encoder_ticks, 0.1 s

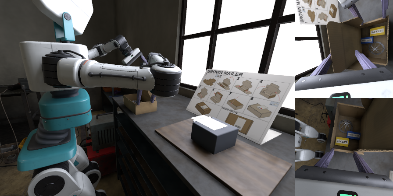R joints 84 39 -77 107 96 -81 -21, 436 -64 80, 1 36 -93, 100 -3 0, 80. L joints 110 36 -86 117 74 -83 -9, 513 83 221, 63 -13 -77, -78 -2 -63, 94. Torso joints 342. Base. Camera 69 -731 324, 48 83 -28, 87 -49 1
3009,2493,1174,3267,3143,1131,1812,80,3297,2459,1074,3375,2894,1099,1941,94,342,0,0,2048

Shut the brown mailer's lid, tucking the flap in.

3003,2487,1162,3266,3128,1132,1815,80,3298,2459,1075,3369,2898,1099,1937,94,341,0,0,2048
